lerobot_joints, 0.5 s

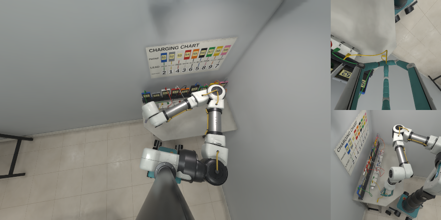R joints 90 4 -97 133 71 -80 14, 299 205 165, 12 23 -97, -45 88 15, 0, tips 0 -5 201, 6 5 200, -5 4 201. Torso joints 428. Base. Camera 38 8 1078, 35 7 -93, 20 -98 0
{"j1.pos": 90.0, "j2.pos": 4.0, "j3.pos": -96.6, "j4.pos": 132.7, "j5.pos": 71.0, "j6.pos": -80.1, "j7.pos": 14.3, "grip.pos": 0, "thumb_x.pos": 0.0, "thumb_y.pos": -4.7, "thumb_z.pos": 200.8, "index_x.pos": 6.2, "index_y.pos": 5.0, "index_z.pos": 200.2, "middle_x.pos": -4.9, "middle_y.pos": 4.0, "middle_z.pos": 201.1, "t1.pos": 428.4, "forward.pos": 0.0, "left.pos": 0.0, "turn_left.pos": 0.0}

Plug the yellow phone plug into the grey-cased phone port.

{"j1.pos": 89.0, "j2.pos": 10.5, "j3.pos": -94.2, "j4.pos": 132.0, "j5.pos": 75.2, "j6.pos": -67.9, "j7.pos": -24.3, "grip.pos": 6, "thumb_x.pos": 0.0, "thumb_y.pos": 10.3, "thumb_z.pos": 195.1, "index_x.pos": -9.4, "index_y.pos": -5.0, "index_z.pos": 193.8, "middle_x.pos": 11.5, "middle_y.pos": -6.6, "middle_z.pos": 193.4, "t1.pos": 428.4, "forward.pos": -0.1, "left.pos": 0.0, "turn_left.pos": 0.0}
